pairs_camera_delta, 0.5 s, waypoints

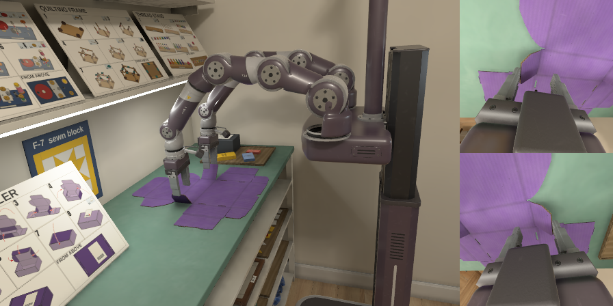R -83 45 1473, 4 97 22, 36 -22 91, 64. L -173 123 1252, 10 91 40, 35 -41 84, 64. Base. Camera 561, -8 -95 -31

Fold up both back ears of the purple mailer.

R: position x=-14 y=+11 z=-38 rotation rx=-6.2 ry=-0.4 rz=+2.1 grip=-25 | L: position x=+16 y=-15 z=+35 rotation rx=+6.3 ry=+0.4 rz=-2.8 grip=-25 | base forward=+0 left=+0 turn_left=+0.0
